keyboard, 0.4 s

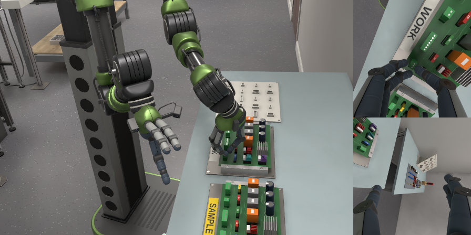R -61 529 638, 37 41 -84, 16 -91 -38, 126, tips 0 -75 146, 12 74 147, -12 74 147. L 94 730 927, -12 99 4, 95 11 28, 8, tips 0 13 144, 12 -17 147, -12 -5 144. Base. Camera 787, -4 54 84, 100 8 0

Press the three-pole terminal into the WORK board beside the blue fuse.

L> d7 r57 w17 k1 e5 l1 z40 thumb 0 24 1 index 0 -20 0 middle 0 -28 2
